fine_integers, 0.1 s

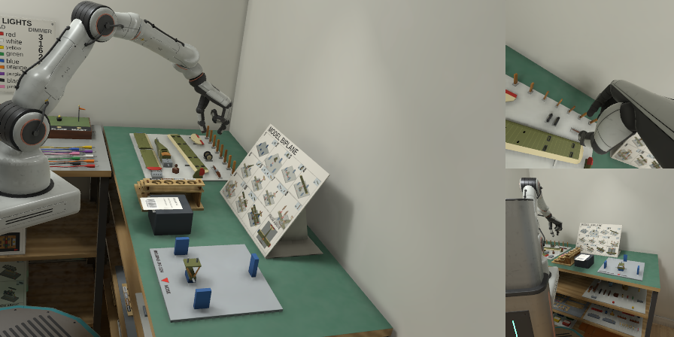R 792 -27 160, -2 -2 -100, 81 -59 -1, 23, tips 21 36 176, 22 98 178, 9 62 105, -14 57 94, -30 55 85. Base. Camera -599 -1291 793, 74 56 -38, 64 -75 16
79200,-2668,16048,27953,14198,-431,2285,2101,3564,17626,2179,9754,17811,853,6203,10545,-1405,5698,9380,-3049,5547,8490,0,0,0

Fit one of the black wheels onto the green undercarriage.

82353,122,14126,27421,15310,-72,2234,2114,3550,17627,2157,9667,17799,840,6231,10588,-1407,5687,9418,-2935,5548,8457,-1,3,4
